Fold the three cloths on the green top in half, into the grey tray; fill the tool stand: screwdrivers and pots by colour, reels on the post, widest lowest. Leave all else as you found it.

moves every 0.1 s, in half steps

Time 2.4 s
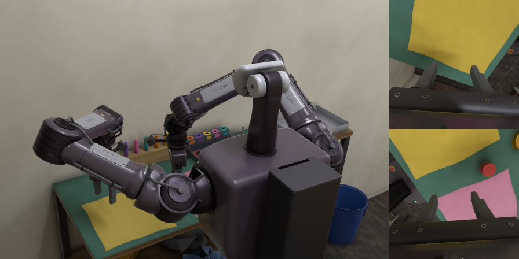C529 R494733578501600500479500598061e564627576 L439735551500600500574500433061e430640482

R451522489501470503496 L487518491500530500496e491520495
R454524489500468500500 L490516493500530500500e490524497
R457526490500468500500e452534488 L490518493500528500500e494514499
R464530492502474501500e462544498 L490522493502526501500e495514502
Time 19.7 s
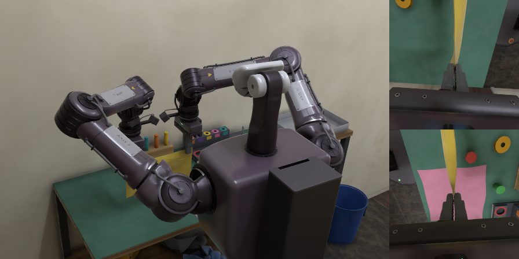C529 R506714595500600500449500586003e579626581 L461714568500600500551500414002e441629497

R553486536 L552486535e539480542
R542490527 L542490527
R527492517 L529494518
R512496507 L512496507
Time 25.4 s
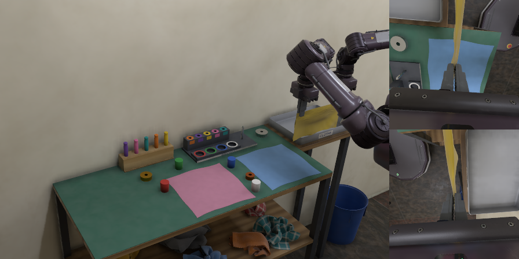C529 R664712696500600500449500586003e733625676 L618712669499600500552500414002e595626597

B502471500
B502477500
B501482500
B501487500
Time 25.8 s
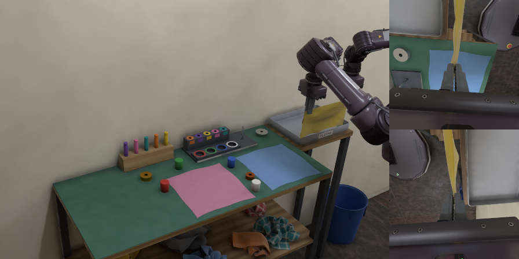C529 R672712701500600500449500586003e742625682 L626712674500600500552500414002e604626603

B501493500
hold
hold
L497500496
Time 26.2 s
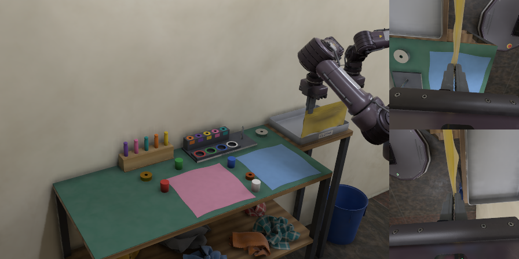C529 R672712701501600500449500586003e744625683 L627712674500600500552500414002e605626604

hold
hold
hold
hold
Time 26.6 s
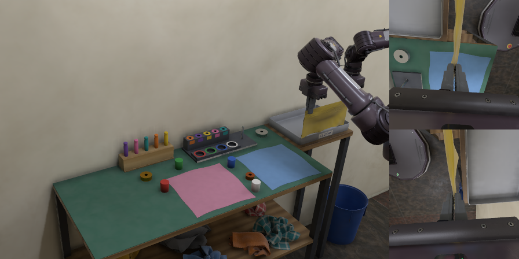C529 R672712702500600500449500586003e744625683 L627712674500600500552500414002e605626604

hold
R497500514505500503500 L497500514505500503500
R494502536511500506500 L493502535511500506500
R491506554514500508500 L491504554513500509500
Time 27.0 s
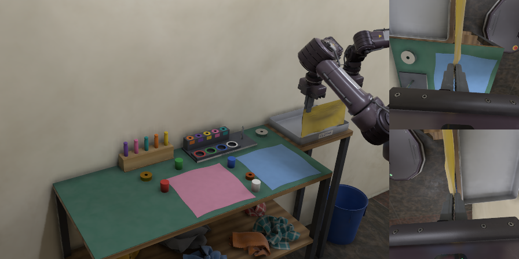C529 R671712705498600504449496586003e744625683 L626713678498600504552504414002e606626605

R489508567517500511500 L489506567517500511500
R488506573518500512500 L487504570519500511500
R487504570519500511500 L487504570519500511500
R485504569521500511500e494510506 L485504569521500511500e523508533
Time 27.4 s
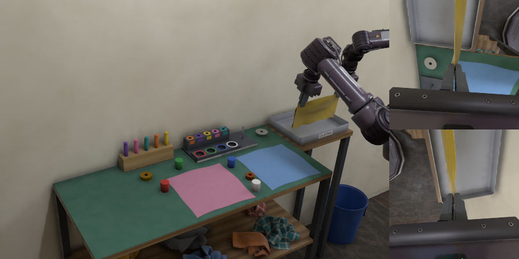C529 R668714723490598519450479584003e744628685 L622714696489598518550521416002e609628612

R485504569520500513500 L485504569521500511500
R487502570520500513500e502528517 L487502570521500511500
R486504572518500512500e500534521 L486504572518500512500
R486508572519500511500 L486504572518500512500
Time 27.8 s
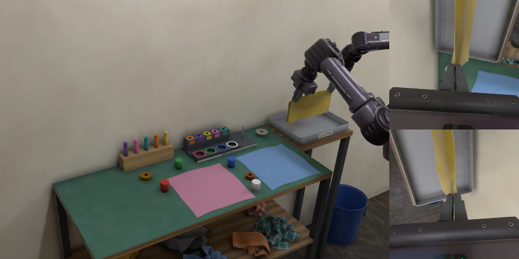C529 R664715737482593530452464580003e745632688 L619715710481593530548536420002e614631618

R485508569521500511500 L485506569521500511500
R485512558521500511500 L485512558521500511500
R485518549518500512500 L485518549519500511500
R487526536515498510500 L486524538516500509500
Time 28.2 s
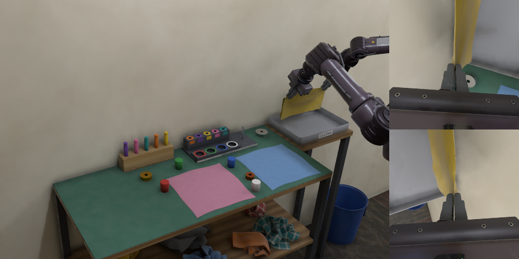C529 R660719753473585545456448573003e745637690 L615719726473585544544552427002e617636624

R489530528512500507500e498542517 L489530528512500507500
R489532521511500506500e497550519 L489532521512500507500
R489532517511500506500e499548515 L490534515511500506500e492540514
R492524511509500505500 L493526510509500505500e490538510
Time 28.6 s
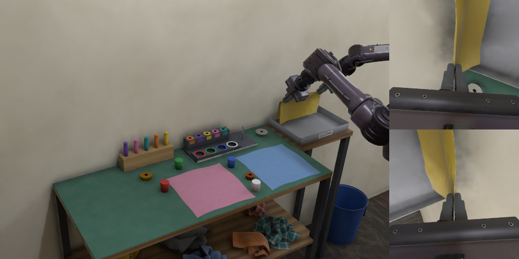C529 R658727758469580551459440569003e745646694 L613727731469580551541560431002e617642627

R494516506507500504500 L493516505507500504500e493530510
L497506501
R500502496
hold
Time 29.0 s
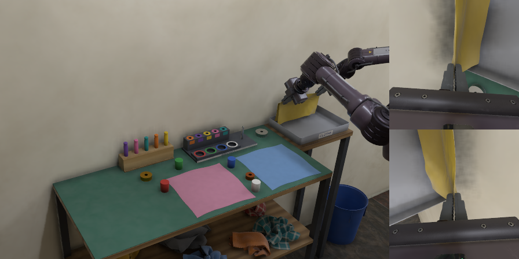C529 R657729759468579553459438567003e745648695 L613728731468579553541562432002e615645627

hold
R501498498
hold
R499496497 L499498497
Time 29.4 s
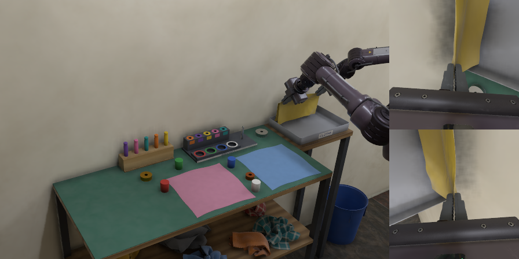C529 R657729759468579553459439567003e745648695 L612728731468579553541562432002e615645628

hold
hold
R500498496
hold
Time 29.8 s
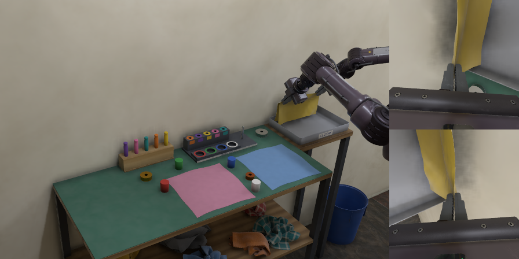C529 R657728758468579553459439567003e745648694 L612728731468579553541562432002e615645627

hold
hold
hold
hold
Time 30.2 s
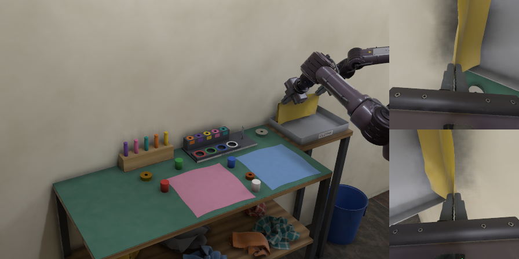C529 R657728758468579553459438567003e745648694 L612728731468579553541562432002e615645627

hold
hold
hold
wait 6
L500498496
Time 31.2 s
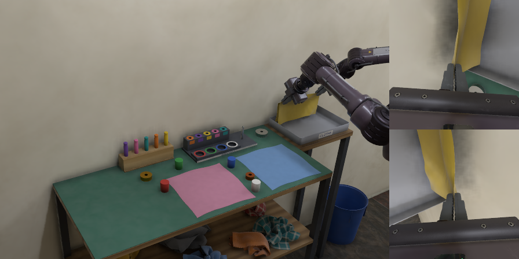C529 R657728758468579553459439567003e745648694 L612728731468579553541562432002e615645627

R503500495 L502500492
R505502491 L505502491e496512503
R507504490 L505504491e495516502
R507504490 L506506489e496514503
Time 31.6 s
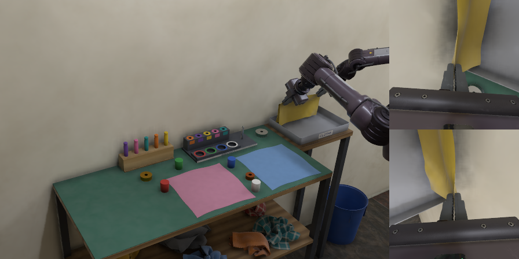C529 R658729757468579553459438567003e746648695 L613729730468579553541562433002e614646627

R507504490 L507506488e496512503
R507504492 L506504489e496510503
R507504492 L506504489e498510504
R506504489 L506504489
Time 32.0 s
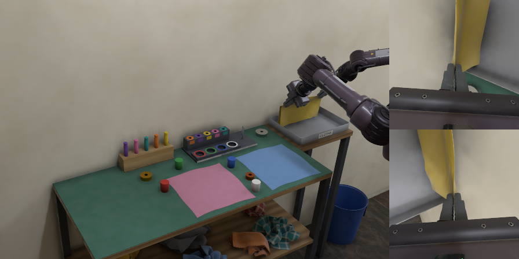C529 R660731756468579553459438567003e748648695 L615731728468579553541562432002e612647626

R506504489 L506504489
R507504490 L505504491
R507504490 L506504489
R506504489 L506504489
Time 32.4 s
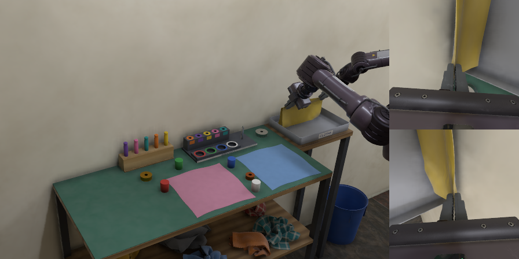C529 R661732754468579553459438567003e749649695 L616732727468579553541562432002e612648626

R505504491 L505504491
R505506491 L506506489
R506506489 L506506489
R506504489 L506504489
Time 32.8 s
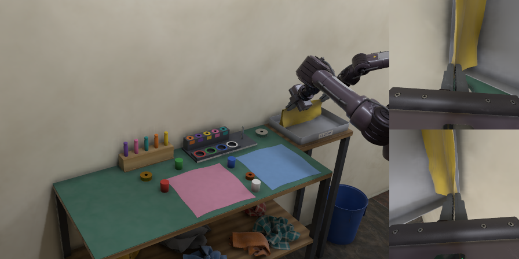C529 R662734752468579553459439567003e750649695 L617734725468579553541562432002e611648626

R506502489 L506504489
R506504489 L504504489
R505504491 L504506489
R505506491 L505506491
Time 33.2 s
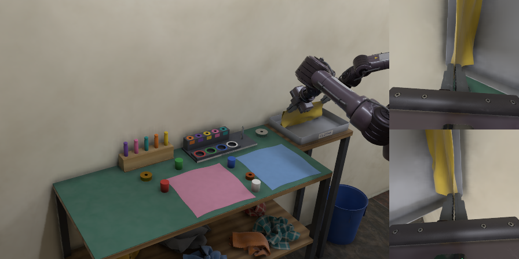C529 R663735751468579553459438567003e752649695 L618735723468579553541562433002e610648625

R506506489 L505506491
R504504489 L506504489
R503504490 L504504489
R505504491 L503504490
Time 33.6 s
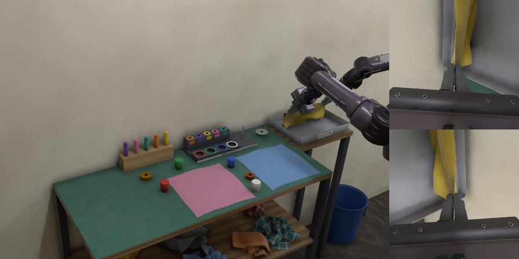C529 R664737749468579553459438567003e753650696 L619736722468579553540562432002e610649625

R506504489 L503506490
R506506489 L506506489
R505506491 L506506489
R505504491 L505506491
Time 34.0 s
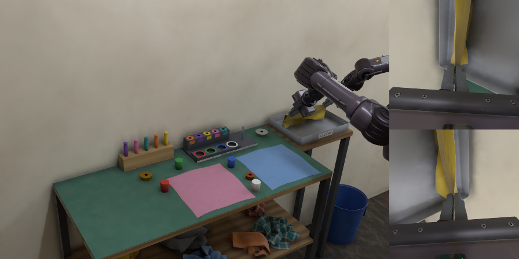C529 R665738747468579553459438567003e754650696 L620738720468579553541562432002e609649625

R506506489 L503506490
R506506489 L504504489
R505506491 L506504489
R505506491 L505506491
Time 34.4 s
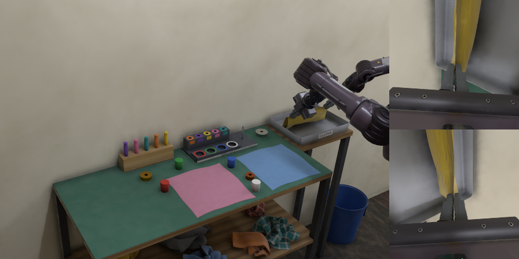C529 R666740746468579553459438567003e755651696 L621740718468579553541562432002e609650624

R505506491 L505506491
R505506491 L503506490
R506506489 L503506490
R506506489 L505506491
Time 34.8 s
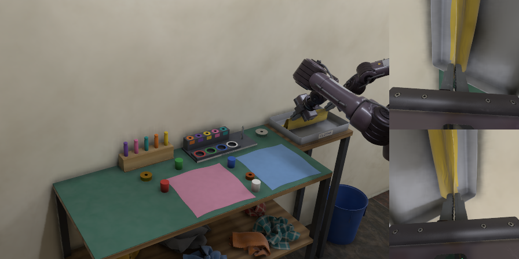C529 R667742744468579553459438567003e755652696 L622741717468579553541562433002e608650624

R505506491 L505506491
R505506491 L505506491
R503506490 L503506490
R503504490 L504506489
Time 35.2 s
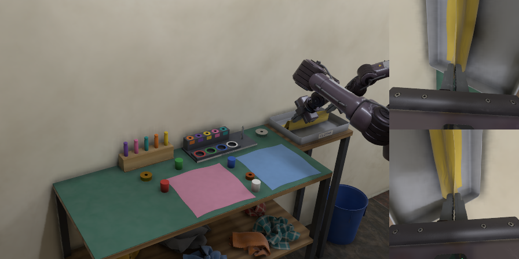C529 R668743742468579553459439567003e756652696 L623743715468579553540562432002e608651624

R505504491 L504506489e506500506
R505506491 L505506491
R505506491 L505506491
R505506491 L505506491
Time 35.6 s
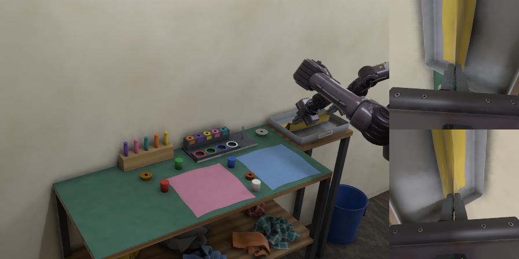C529 R669745741468579553459438567003e757653696 L624745714468579553540562432002e609651625

R503506490 L505506491
R503506490e505516503 L505506491
R505506491 L503508490
R507506492 L505506491
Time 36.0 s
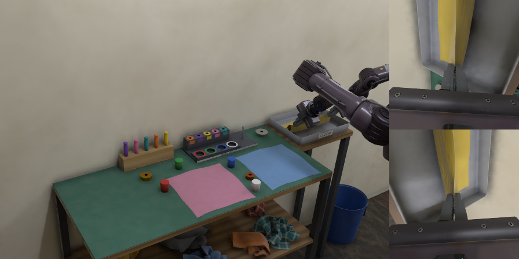C529 R670747739468579553459438567003e758655697 L625747712468579553541562432002e608652625

R505506491 L504506493
R503506490 L502506492
R502506492 L503506490
R504506493 L503506490
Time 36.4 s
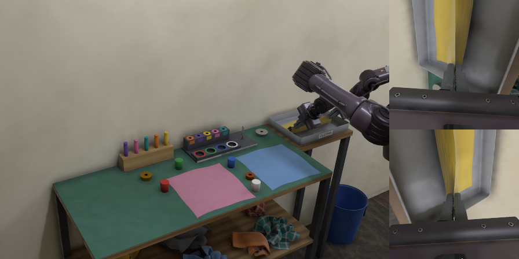C529 R671749738468579553459439567003e759656697 L626748711468579553541562432002e608652625

R505508491 L505508491
R505506491 L505508491
R505506491 L505506491
R505506491 L503506490
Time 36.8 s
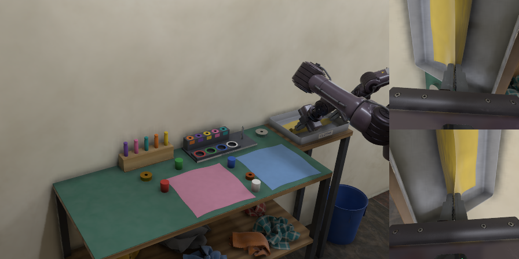C529 R672751737468579553459439567003e759657697 L627750709468579553540562432002e608653625

R505508491 L503508490
R504506493 L504508493
R504506493 L504506493
R505508491 L503506490
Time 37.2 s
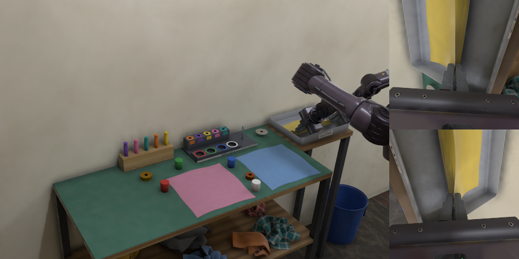C529 R672752735468579553459438567003e760658697 L628752708468579553541562432002e608654625

R503508490 L503506490
R502506492 L505506491
R504506493 L504508493
R505506491 L502508492
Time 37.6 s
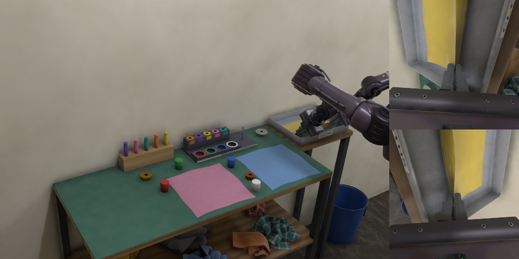C529 R673754734468579553459439567003e760659697 L628754707468579553540562432002e608655625

R502504492 L502504492
hold
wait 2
R501498498
R501498498500500500519 L501500498500498500520
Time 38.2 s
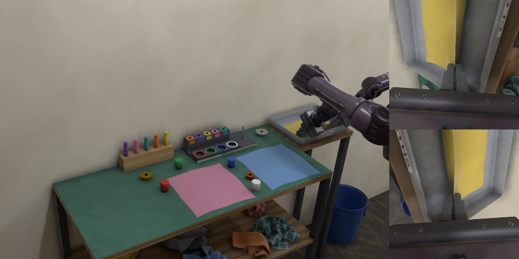C529 R673755733468579553459439567003e760659697 L629755706468579553540562432002e608656625

hold
hold
hold
hold
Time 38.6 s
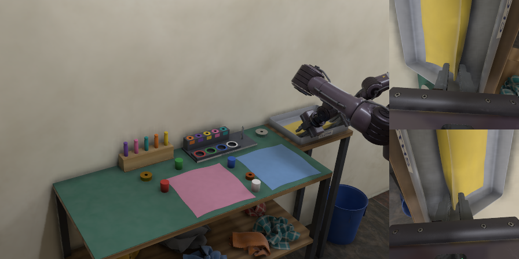C529 R674755733468579553459439568021e760659697 L629755706468579552541561433023e608656626

hold
hold
hold
R502494492 L503492495
R505486487 L506486489
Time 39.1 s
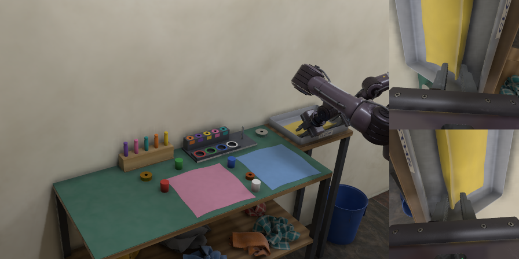C529 R674754733468579553459439568022e761659697 L629754706468579552541562433022e608656625

R509478484 L508480481
R512476482 L510476478500502500500e496482491
R513474480 L511472481e498480492
R511470481499500502507 L510470482500500500506e498482492
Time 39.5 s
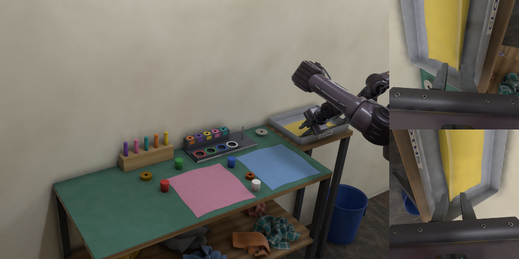C529 R676749729468579553459438567022e764656696 L631749702468579553540562432022e607652624

R511462479495500497500 L511462479496500495500e495478488
R513452475489500492513 L513452475489500492512
R512448470486500492500 L514448471484500491500
R512450466484500491508 L511450467482500490517
